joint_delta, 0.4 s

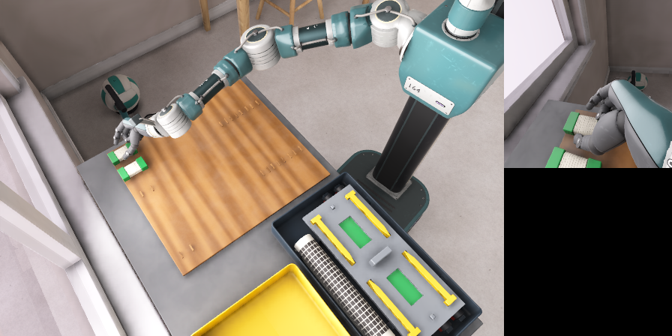R joints 64 49 -68 52 20 -58 137, 726 -557 43, 71 -11 -70, -16 -99 0, 29, tips 15 17 125, 15 77 125, 6 43 74, -10 40 66, -21 39 59. Torso joints 597. Base. Camera 873 179 1005, -33 -37 -87, -71 70 -3

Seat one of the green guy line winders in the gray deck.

R488489501481490516511500t500500500i499500500m500500499r500500500l500500500 B500500500
